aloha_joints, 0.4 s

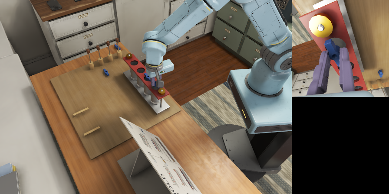R joints -9 34 -8 103 -7 51 54, 569 30 1006, 0 0 -100, 94 34 0, 17. Torso joints 580. Camera 640 693 1703, -4 -64 -76, -100 7 -2
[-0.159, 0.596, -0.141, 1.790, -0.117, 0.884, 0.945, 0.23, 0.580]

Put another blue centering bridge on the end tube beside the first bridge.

[-0.149, 0.613, -0.135, 1.792, -0.100, 0.867, 0.944, 0.14, 0.580]
